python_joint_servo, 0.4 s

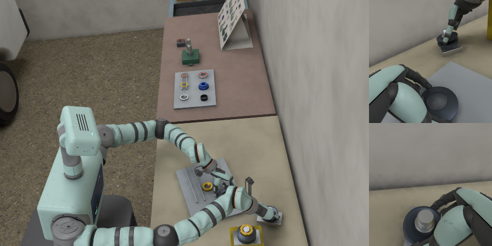R joints 95 22 -73 45 78 -65 117, 742 -6 41, 19 52 -83, 81 -56 -17, 42, tips 12 2 105, 14 75 106, 6 38 53. L joints 59 49 -41 105 69 -78 93, 583 103 24, 1 -44 -90, -100 -5 1, 38, tips 13 -4 104, 13 -74 106, 5 -36 59. Torso joints 197. Base. Camera 631 -979 1383, -11 74 -66, 99 5 -12
right.servo_j([1.654, 0.384, -1.276, 0.791, 1.355, -1.128, 2.047])
right.gripper.move(0.042)
right.move_thumb(0.012, 0.002, 0.105)
right.move_index(0.014, 0.075, 0.106)
right.move_middle(0.006, 0.038, 0.053)
left.servo_j([1.031, 0.852, -0.722, 1.835, 1.211, -1.359, 1.625])
left.gripper.move(0.038)
left.move_thumb(0.013, -0.004, 0.104)
left.move_index(0.013, -0.074, 0.106)
left.move_middle(0.005, -0.036, 0.059)
torso.move(0.197)
base.move(0.000, 0.000, 0.000)

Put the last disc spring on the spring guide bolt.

right.servo_j([1.654, 0.383, -1.275, 0.790, 1.357, -1.128, 2.046])
right.gripper.move(0.051)
right.move_thumb(0.012, -0.004, 0.105)
right.move_index(0.013, 0.083, 0.105)
right.move_middle(0.006, 0.037, 0.062)
left.servo_j([1.031, 0.852, -0.723, 1.835, 1.214, -1.360, 1.626])
left.gripper.move(0.023)
left.move_thumb(0.013, -0.015, 0.104)
left.move_index(0.013, -0.062, 0.106)
left.move_middle(0.005, -0.037, 0.055)
